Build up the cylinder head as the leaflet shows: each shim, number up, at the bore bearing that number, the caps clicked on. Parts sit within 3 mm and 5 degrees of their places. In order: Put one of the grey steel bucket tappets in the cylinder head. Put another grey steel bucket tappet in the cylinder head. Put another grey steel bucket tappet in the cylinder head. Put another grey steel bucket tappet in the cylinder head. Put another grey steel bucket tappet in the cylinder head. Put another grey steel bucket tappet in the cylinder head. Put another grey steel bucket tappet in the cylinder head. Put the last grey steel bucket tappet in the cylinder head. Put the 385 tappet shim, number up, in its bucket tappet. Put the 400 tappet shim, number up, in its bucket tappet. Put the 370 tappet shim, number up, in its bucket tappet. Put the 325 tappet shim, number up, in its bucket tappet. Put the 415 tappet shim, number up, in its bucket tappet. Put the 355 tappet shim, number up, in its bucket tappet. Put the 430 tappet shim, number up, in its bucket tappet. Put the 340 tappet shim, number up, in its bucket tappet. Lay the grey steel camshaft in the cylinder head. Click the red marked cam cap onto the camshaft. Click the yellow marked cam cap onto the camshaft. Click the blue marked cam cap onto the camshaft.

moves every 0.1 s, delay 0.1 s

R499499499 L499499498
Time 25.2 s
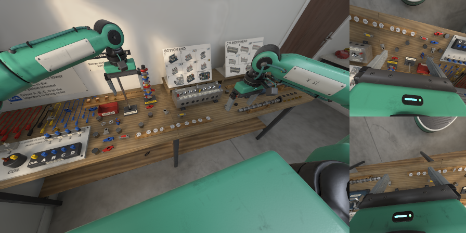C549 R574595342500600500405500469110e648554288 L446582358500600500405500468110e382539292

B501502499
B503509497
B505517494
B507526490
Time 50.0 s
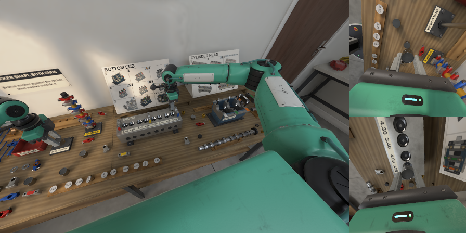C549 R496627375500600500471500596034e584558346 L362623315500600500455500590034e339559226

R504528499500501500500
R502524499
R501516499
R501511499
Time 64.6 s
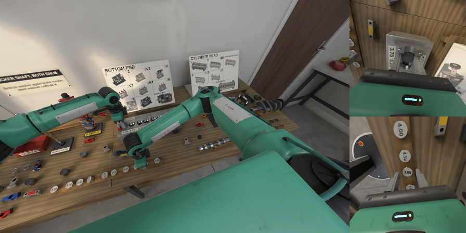C549 R459660302500600500472500596045e539585344 L423642353500600500471500596034e368571280

hold
hold
L501499499500500500511
hold
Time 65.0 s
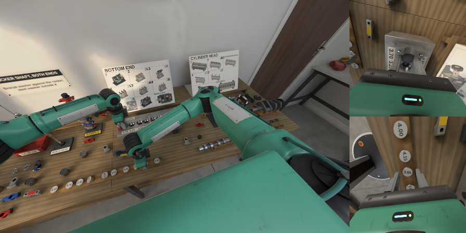C549 R459660302500600500472500596045e539585344 L423644353500600500471500596034e368572280

hold
hold
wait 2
L501491499
L501482499e498489500
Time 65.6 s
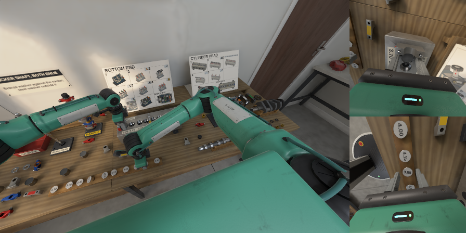C549 R459660302500600500472500596045e539585344 L423644353500600500471500596045e368572280

L500469499
L497461497
L485467488
L470483479500500500503
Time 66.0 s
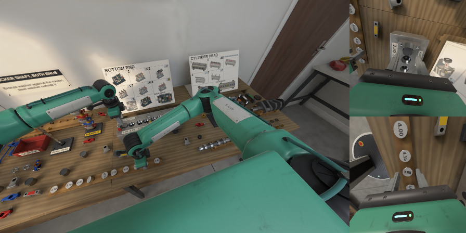C549 R459660302500600500472500596045e539584344 L422630352500600500471500596045e366566280

L463500475e475498469
L461513474500500500504e477503468
L462519474e480506469
L463519474
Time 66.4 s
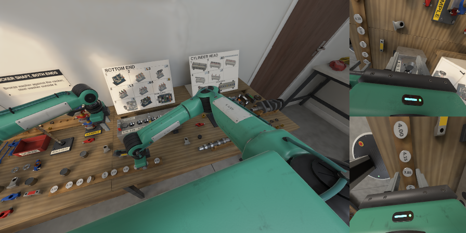C549 R459660302500600500472500596045e539584344 L405632342500600500471500596049e356564267

L463519474
L463519474
L462519475
L463519475500500500504
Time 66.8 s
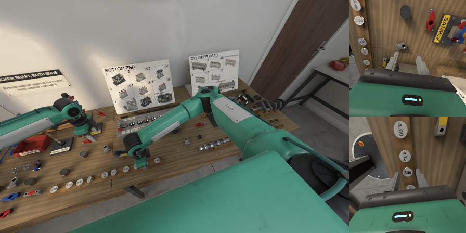C549 R459660302500600500472500596045e539584344 L388640331500600500471500596049e347567251

L463519475e490501470
L464520475
L470525479
L477530484
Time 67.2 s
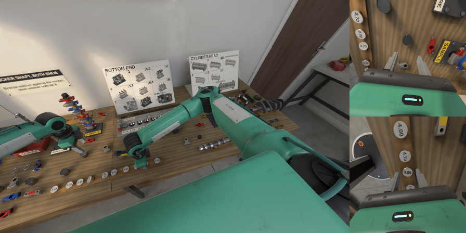C549 R459660303500600500472500596045e539585344 L371650320500600500471500596053e342568237

L487525492
L497517497
L501508499
L502502499
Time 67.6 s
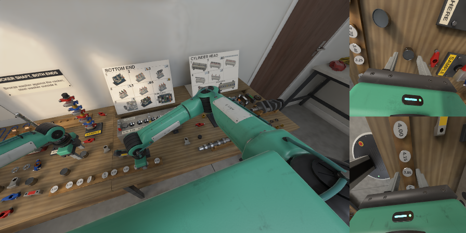C549 R459660303500600500472500596045e540585344 L366661317500600500471500596053e342572234

hold
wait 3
L501498500
L502498501
hold
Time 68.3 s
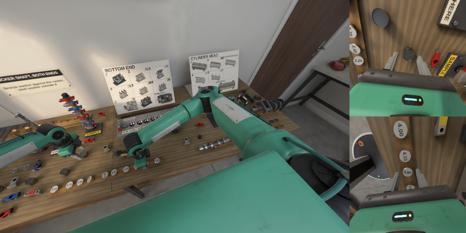C549 R459660303500600500472500596045e539585344 L366661317500600500471500596053e342572234

hold
hold
L501502499
L500506500
L500508500
